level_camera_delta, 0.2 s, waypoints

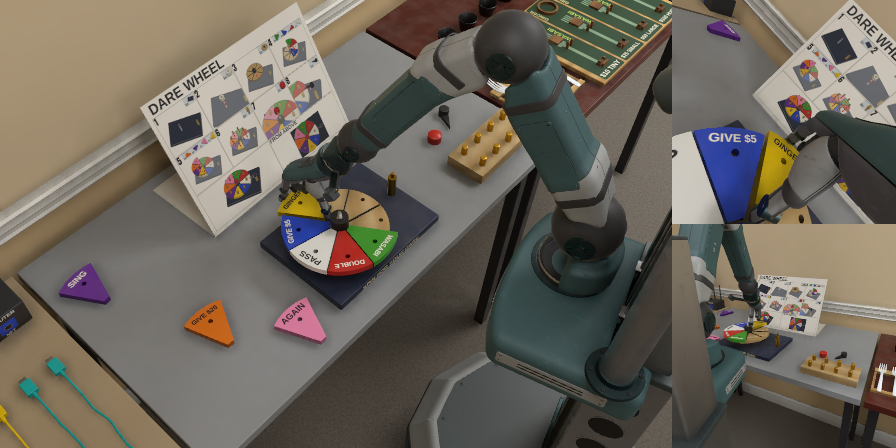R -69 1155 960, 1 100 -6, -87 4 50, 64, tips 15 -7 124, 16 98 126, 7 45 63. Base. Camera 1224, 0 78 62, 100 1 0

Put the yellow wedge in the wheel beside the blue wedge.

R499498501499500497501t501499500i500503500m500500500
